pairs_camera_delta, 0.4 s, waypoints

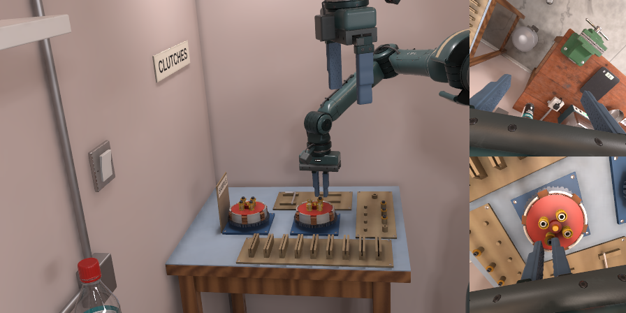R 251 103 1628, 9 94 31, -93 -3 37, 14. L 175 -105 861, 9 95 31, 18 29 -94, 110. Base. Camera 724, -9 -95 -31

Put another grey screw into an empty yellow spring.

R: position x=+36 y=-12 z=-15 rotation rx=-3.8 ry=-37.5 rz=-12.3 grip=+7 | L: position x=+0 y=+0 z=+0
